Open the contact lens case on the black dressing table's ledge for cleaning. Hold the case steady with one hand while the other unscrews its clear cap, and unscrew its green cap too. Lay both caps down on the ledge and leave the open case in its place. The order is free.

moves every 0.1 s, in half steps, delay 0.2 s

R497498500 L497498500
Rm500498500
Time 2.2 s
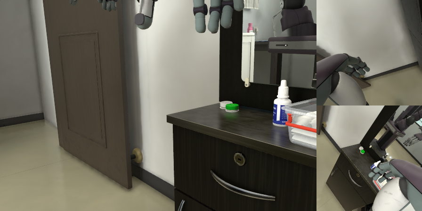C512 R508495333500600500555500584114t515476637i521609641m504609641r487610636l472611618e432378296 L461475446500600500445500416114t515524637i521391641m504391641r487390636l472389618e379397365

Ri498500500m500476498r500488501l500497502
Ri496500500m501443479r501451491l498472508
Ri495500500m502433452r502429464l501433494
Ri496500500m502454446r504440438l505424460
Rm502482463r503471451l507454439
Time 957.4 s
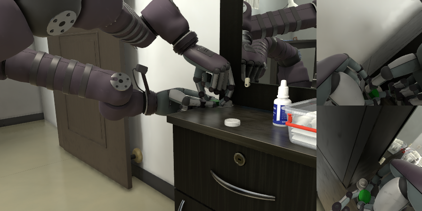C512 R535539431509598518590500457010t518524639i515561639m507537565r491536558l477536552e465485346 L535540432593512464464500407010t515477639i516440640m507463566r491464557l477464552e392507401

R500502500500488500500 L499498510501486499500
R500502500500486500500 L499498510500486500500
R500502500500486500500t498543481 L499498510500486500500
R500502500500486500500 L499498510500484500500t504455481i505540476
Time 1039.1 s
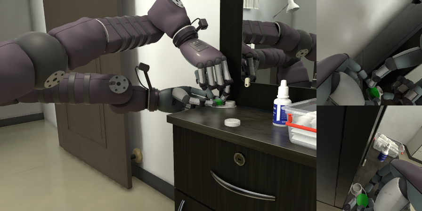C512 R537534431522597513551500414018t515518640i515565640m507535579r491532570l478531563e449506378 L536539433582512445444500417012t516478639i515440640m507462565r491463558l477464552e389524411

R497510500e514496491
R497512500500502500500t500501500e501508499
R497514500e498514509
R499514499e499510504
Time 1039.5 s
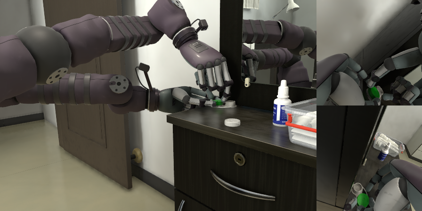C512 R537535431523597513551500414019t515517640i515566640m507535579r491532571l478532563e451504376 L536540433582512445444500417012t515478639i515440640m507462565r491463558l477464552e389524411

R499510499e504500496 L496496499
R497506497e508494491
R497502497e508494491
hold
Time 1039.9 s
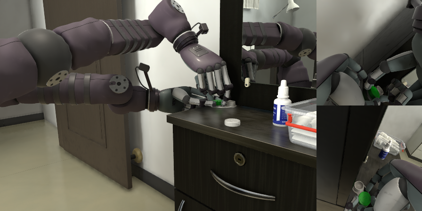C512 R537538431523597513550500413018t515518640i515566640m507535579r491532571l478532563e451505375 L536540433582512445444500417012t515478639i515440640m507462565r491463558l477464552e389524411

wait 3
Ri500501501
hold
Rt500500499 L494496497
Ri500501501
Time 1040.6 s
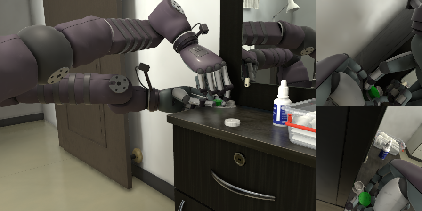C512 R537538431523597513550500413018t515518640i515565640m507535579r491532571l478532563e452504375 L536539433582512445444500417012t515478639i515440640m507462565r491463558l477464552e389524411

hold
L496498499
Ri500502501
Rt500500501
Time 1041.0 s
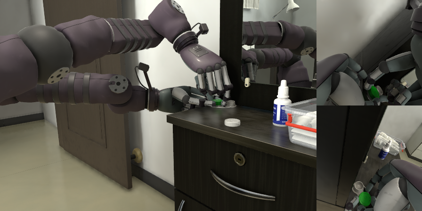C512 R537538431523597513550500413018t515518639i515565641m507535579r491532571l478532563e452504375 L536539433582512445444500417012t515478639i515439640m507462565r491463558l477464552e388523412

hold
R497502500499498499500
R496502502497498497500t500505500i500495500e490518517
R494502500t500506500e479532529
R492502500496500496500t500501500i500494500e471542538
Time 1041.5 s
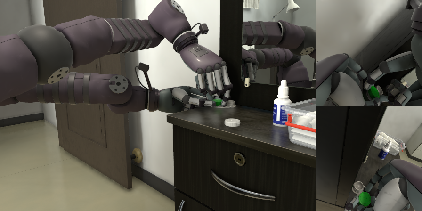C512 R537538431523597513550500413018t515517640i515565641m507535579r491532571l478532563e452504375 L536539433582512445444500417012t515478639i515439640m507462565r491463558l477464552e388524412

Rt500504499i500496498r500500499l500500499e479532529
Rt501511497i501491496m500500497r500500496l500500497
Rt501518496i502485494m500500496
Rt501518496i502484494m500500496r500500496l500500497
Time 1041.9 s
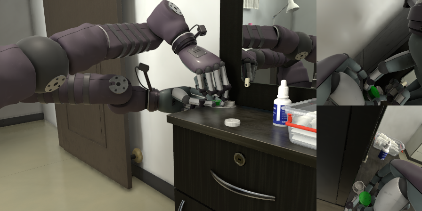C512 R537538431524596510550497414014t515519640i515561641m507535579r491532570l478532563e448509380 L536539433582512445444500417012t515478639i515440640m507462565r491463558l477464552e388524412

Rt500513497i501488496m500500496r500501496l500500497
Rt499508499i500493498m500500496l500501497
Rm500500496r500501497l500501497
Rm500500496r500501497l500501497
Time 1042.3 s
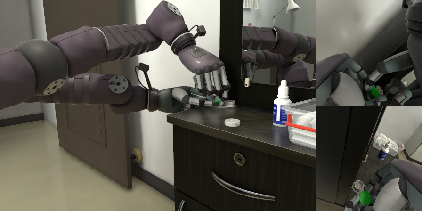C512 R537538431525596510550496413012t516521639i515561640m507535575r491532565l478532559e448510380 L536539433582512445444500417012t515478639i515440640m507462565r491463558l477464552e388524412

Rt499510498i501491497m500500496r500501497l500501497
Rt500512497i502489496m500501496r500501497l500501497
Rt500514497i502487496r500501497
Rt500516496i502485495m500501498r500501498l499501498
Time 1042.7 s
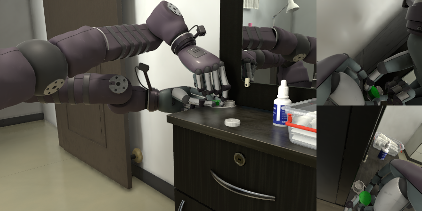C512 R537538431525596510550496413013t516521640i515561640m507535569r491534561l478533555e448510380 L536539433582512445444500417012t515479639i515440640m507462565r491463558l477464552e388524412

Rt499510498i500491497m500501498r500502498
Rt499508499i500493498l499501499
Rt499504499i500496499m500501500r500501500
Rt500501500i501500500m500499501r500499501l501499501
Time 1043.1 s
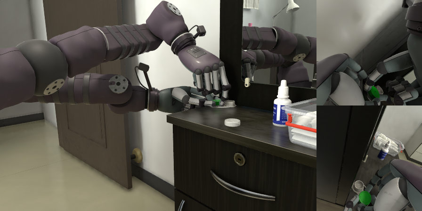C512 R537538431525596510550496413013t516521639i515561640m507537566r491535558l477534552e448510380 L536539433582512445444500417012t515479639i515440640m507462565r491463558l477464552e388524412

Rt500498500i501502500l501499501
hold
hold
hold
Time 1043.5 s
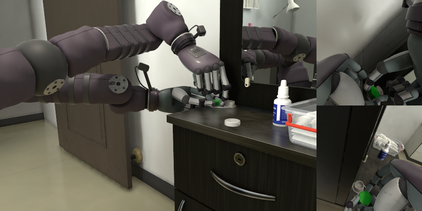C512 R537538431525596510550496413015t516520640i516562640m507536566r491536558l478534553e448510380 L536539433582512445444500417012t515479639i515440640m507462565r491463558l477464552e388524412

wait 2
R497498497500496500500i500501500
R497498497501490501500
R496498496501488501500
R496496496501488501500i499501500
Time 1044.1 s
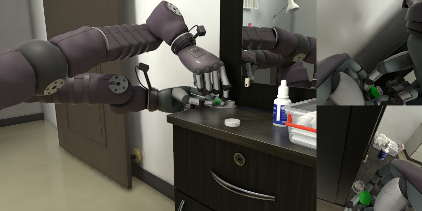C512 R537538431524596510550496414016t516518640i516563640m507536566r491535558l478534553e447510380 L536539433582512445444500417012t515478639i515440640m507462565r491463558l477464552e388524412

R496496496500492500500
R497496497500494500500
hold
hold
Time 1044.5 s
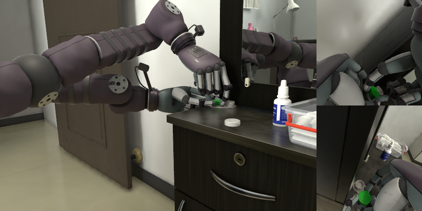C512 R537538431523597513556498417017t516518640i515564640m507536566r491535558l478534553e442516385 L536539433582512444444500417012t515478639i515440640m507462565r491463558l477464552e388524412

hold
hold
Rt500505500i500497501m500499514r500497512l500498510
hold
Rt500505500i500496500
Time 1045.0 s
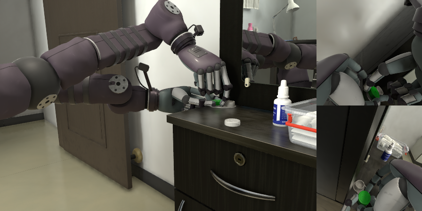C512 R537538431523597513557498418016t516518640i515563640m507536567r491535559l478534553e441517385 L536539433582512444444500417012t515478639i515440640m507462565r491463558l477464552e388524412

Rt500504499i500497498m500500502r500500502l500500502
Rt500511498i501490496m500500497r500500497l500500497
Rt501516496i502485494m500500496
Rt500510498i501491497m500500496r500500496l500500497
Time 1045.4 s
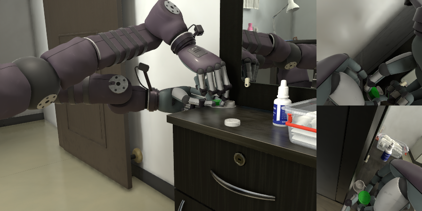C512 R537538431523597513557497418013t515520640i515562641m507535580r491532570l478532563e441517385 L536539433582512444444500417012t515478639i515440640m507462565r491463558l477464552e388524412

Rt501507498i501494498m500500496r500501496l500501497
Rm500500496l500501497
Rm500500496r500501497l500501497
Rm500500496r500501497l500501497
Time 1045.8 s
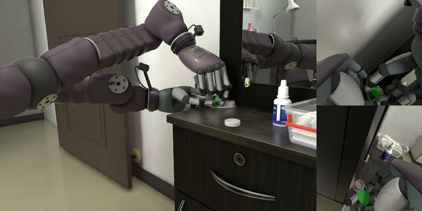C512 R537538431523597513557498418012t515521639i515561640m507535575r491533565l478532559e441517385 L536539433582512445444500417012t515478639i515440640m507462565r491463558l477464552e388524412

hold
Rm500500496r500501497l500501497
hold
Rm500501497r500501497l499501498
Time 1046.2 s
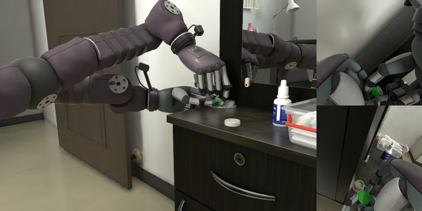C512 R537538431523597513557498418012t516521639i516561640m507535570r491534561l478533555e441517385 L536539433582512445444500417012t515478639i515440640m507462565r491463558l477464552e388524412

hold
hold
Rt500504499i500497499
Rt500501500i500499500m500499501r500500501l501500500
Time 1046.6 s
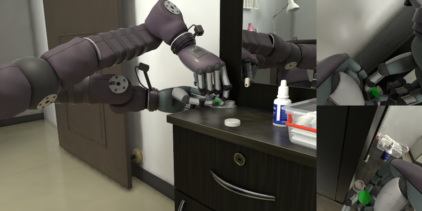C512 R537538431523597513557498418013t516521639i516561640m507536566r491535558l477535552e441517385 L536539433582512445444500417012t515478639i515440640m507462565r491463558l477464552e388524412

Rt500498500i500502500
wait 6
Re510504495
hold
Re515508492
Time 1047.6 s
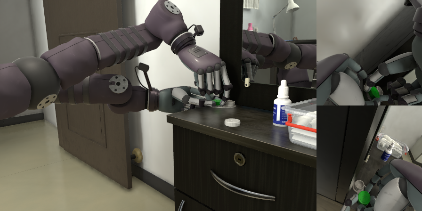C512 R537538431523597513557498418015t515519639i516563640m507535567r491535559l478535552e441517385 L536539433582512445444500417012t515478639i515440640m507462565r491463558l477464552e388524412

hold
Re517506491
hold
Re514504491
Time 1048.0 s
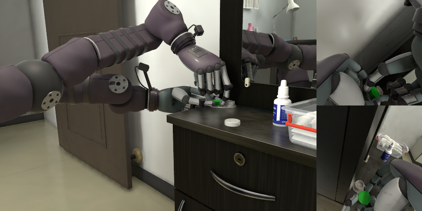C512 R537538431523597513557497418016t515519639i516563640m507535567r491535559l478535552e443519385 L536539433582512445444500417012t515478639i515440640m507462565r491463558l477464552e388524412

hold
Re514500491 Lt502482496
hold
Re516496488
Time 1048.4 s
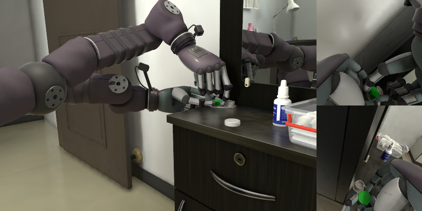C512 R537538431523597513557497418016t515519639i516563640m507535567r491535559l478535552e445520383 L536539433582512445444500417012t515478639i515440640m507462565r491463558l477464552e388524412

hold
Re515492489
hold
Re511490491
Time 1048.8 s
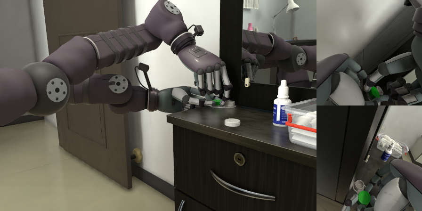C512 R537538431523597513557497418016t515519639i516563640m507535567r491535559l478535552e447520382 L536539433582512445444500417012t515478639i515440640m507462565r491463558l477464552e388524412

hold
Re510484492
hold
hold
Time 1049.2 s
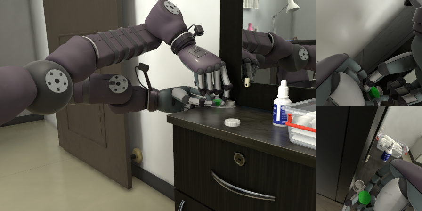C512 R537538431523597513557497418016t515519639i516563640m507535567r491535559l478535552e449518381 L536539433582512445444500417012t515478639i515440640m507462565r491463558l477464552e388524412

Re503482497
hold
Re492474503
Re481472509
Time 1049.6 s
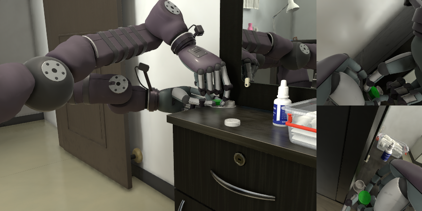C512 R537538431523597512557497418016t515519639i516563640m507535567r491535559l478535552e450516380 L536539433582512445444500417012t516478639i515440640m507462565r491463558l477464552e388524412

hold
R496500499500496500500e466476520
R496500496500492500500e449468529
R496496496500488500500
